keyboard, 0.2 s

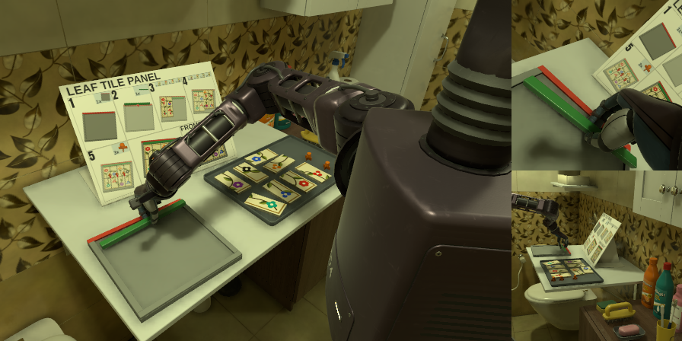R -213 541 605, 1 100 0, -69 0 72, 10, tips 12 27 104, 20 50 105, 6 50 104, -9 36 47, -18 35 43. Base. Camera 577, 3 55 83, 100 -5 0

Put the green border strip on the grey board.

> a1 f4 x10
